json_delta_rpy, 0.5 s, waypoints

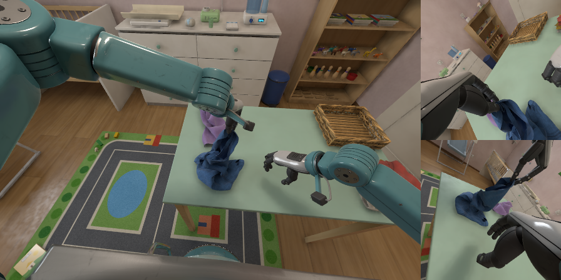R 391 -191 886, 1 0 -100, 72 70 0, 47, tips 15 16 125, 21 78 125, 4 78 125. L 484 -27 996, 0 1 -100, -92 38 0, 0, tips 15 -39 125, 22 -53 126, 5 -50 125. Base. Camera 136 7 1376, 61 5 -79, 9 -100 0

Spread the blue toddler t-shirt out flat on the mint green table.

{"right": {"position": {"x": 0.6, "y": 0.6, "z": -0.1}, "grip": 0.50, "thumb": {"thumb_x": 0.2, "thumb_y": 0.1, "thumb_z": 0.0}, "index": {"index_x": 0.0, "index_y": 0.1, "index_z": 0.0}, "middle": {"middle_x": 0.0, "middle_y": 0.1, "middle_z": 0.0}}, "left": {"position": {"x": 32.5, "y": -27.3, "z": -40.0}, "rotation": {"roll": -1.3, "pitch": -0.5, "yaw": -2.4}, "thumb": {"thumb_x": 2.7, "thumb_y": -21.3, "thumb_z": -8.4}, "index": {"index_x": -2.1, "index_y": 13.4, "index_z": -5.6}, "middle": {"middle_x": 0.3, "middle_y": 7.2, "middle_z": -3.6}}, "base": {"forward": 0.1, "left": -0.4, "turn_left": 0.0}}
